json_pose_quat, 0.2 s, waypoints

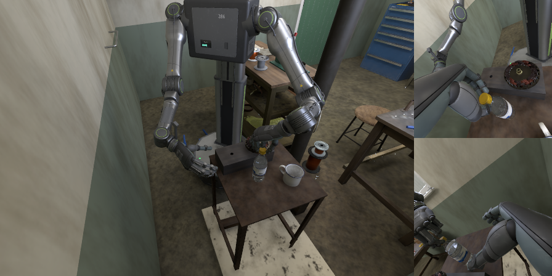R 660 220 923, -54 76 -36, 82 58 0, 110, tips 17 -8 148, 25 120 149, 5 119 149, -15 120 145, -33 119 125. L 520 412 929, 0 0 -100, 10 99 0, 26, tips 17 -31 148, 28 -74 149, 7 -76 149, -12 -51 66, -26 -50 60. Camera 1166 495 1561, -65 -37 -67, -45 89 -5
{"right": {"position": [0.660, 0.220, 0.923], "rotation": [0.503, -0.381, -0.731, -0.260], "gripper": 0.110, "thumb": [0.017, -0.008, 0.148], "index": [0.025, 0.120, 0.149], "middle": [0.005, 0.119, 0.149], "ring": [-0.015, 0.120, 0.145], "little": [-0.033, 0.119, 0.125]}, "left": {"position": [0.520, 0.412, 0.929], "rotation": [0.000, -0.052, -0.999, 0.001], "gripper": 0.026, "thumb": [0.017, -0.031, 0.148], "index": [0.028, -0.074, 0.149], "middle": [0.007, -0.076, 0.149], "ring": [-0.012, -0.051, 0.066], "little": [-0.026, -0.050, 0.060]}}

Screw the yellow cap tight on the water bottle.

{"right": {"position": [0.660, 0.220, 0.922], "rotation": [0.501, -0.378, -0.735, -0.256], "gripper": 0.109, "thumb": [0.018, -0.007, 0.148], "ring": [-0.015, 0.120, 0.144], "little": [-0.033, 0.120, 0.124]}, "left": {"position": [0.521, 0.412, 0.927], "rotation": [0.001, -0.052, -0.999, 0.001], "gripper": 0.041, "thumb": [0.018, -0.023, 0.148], "index": [0.029, -0.087, 0.149], "middle": [0.007, -0.086, 0.149], "ring": [-0.012, -0.050, 0.068], "little": [-0.026, -0.049, 0.062]}}
